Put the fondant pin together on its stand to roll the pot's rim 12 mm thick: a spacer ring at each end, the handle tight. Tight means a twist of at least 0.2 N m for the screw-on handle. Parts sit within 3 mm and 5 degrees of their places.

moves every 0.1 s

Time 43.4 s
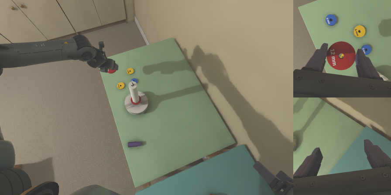C569 R607639236499580560591525468094e601542131 L444672368508591540598500482062e385571303 E519569

L513457476499504500500
L514457475499504500500
L515459472499504500500
L516461470500504500500e496483496
L518465468500504501500e500481498
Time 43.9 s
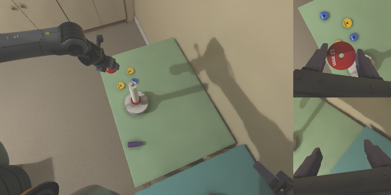C568 R607639236499580560591525468094e601542131 L451651354511591539597499475062e379561299 E519569

L520467466499505500500
L522471464499505500500
L524475462499505500500
L526480460499505500500
L526485458500505500500
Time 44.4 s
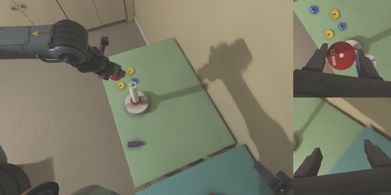C568 R607639236499580560591525468094e601542131 L464634332515591538594499465062e383553300 E519569

L526491459500505500500e526479510
L524496462499505501500e530474510
L519499471e527482509
L514500479499502500500e520491506
L508500488
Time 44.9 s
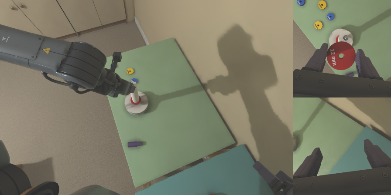C568 R607639236499580560591525468094e601542131 L475631314517592536591500458062e397544305 E519569

hold
hold
hold
L505501510
L509502520
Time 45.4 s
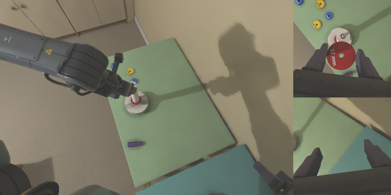C569 R607639236499580560591525468094e601542131 L477631315517592536591500458062e398544306 E519569

L511502523
L510503521
L507506515
L504509509
L502510504
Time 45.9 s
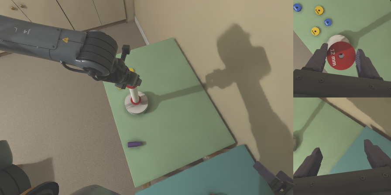C568 R607639236499580560591525468094e601542131 L481634325517592536591500458062e401547307 E519569

L500510501
L500510500
L500511500
L500510500
L500509500
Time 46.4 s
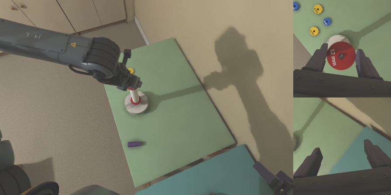C568 R607639236499580560591525468094e601542131 L481640325517592536591500458062e402551309 E519569

L500506500
hold
hold
L500500500501500500516
hold
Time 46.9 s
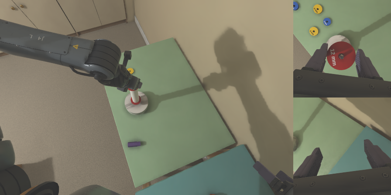C568 R607639236499580560591525468094e601542131 L481641325517591537591500458062e402551309 E519569

hold
hold
hold
hold
L499498499
L498487494e497489497
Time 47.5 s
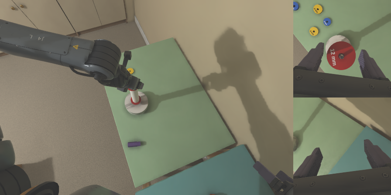C568 R607639236499580560591525468094e601542131 L481641325517591537591500458078e402551309 E519569

L497477489499498499500e496484495
L498487484493488496500e496491497
L499505480488478492503e498503500
L500518475486473490500
L500525471484471490500
